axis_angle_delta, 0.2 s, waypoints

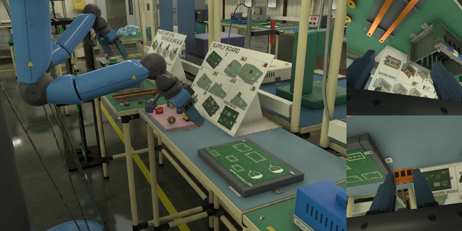R 467 -302 99, 59 -3 -81, 6 100 1, 31. L 430 364 214, 47 19 -86, -40 92 -1, 94. Camera -10 -1148 468, 40 85 -34, 90 -44 -4

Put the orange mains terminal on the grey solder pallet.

right position: -0.1 -6.2 -0.7; rotation: -0.33 0.24 -0.91 0.7; gripper: 0.0
left position: 0.0 0.0 0.0
